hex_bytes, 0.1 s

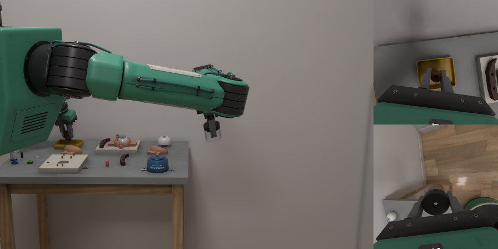R 93 395 1639, 16 96 24, 9 22 -97, 58. L -516 503 1979, 11 94 34, 95 0 -31, 23. Base. Camera 1355, 0 22 97, 100 0 0

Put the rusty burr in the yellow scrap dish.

8008008008008008008FB7F3806841800800800FEF800800800
